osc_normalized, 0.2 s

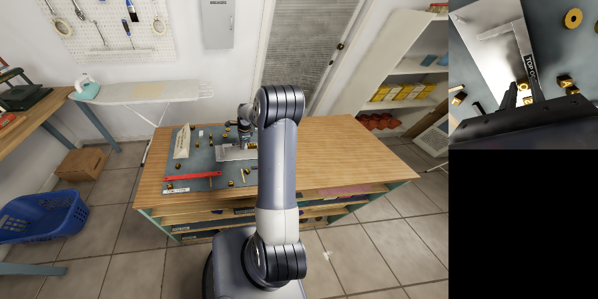R 578 -18 40, 0 0 -100, 100 -2 0, 28. Base. Head -6 49. Camera 19 145 655, 66 -7 -75, -11 -99 0

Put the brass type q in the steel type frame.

[0.000, -0.002, 0.000, 0.000, 0.000, 0.000, 0.31, 0.000, 0.000, 0.000, 0.000, 0.000]
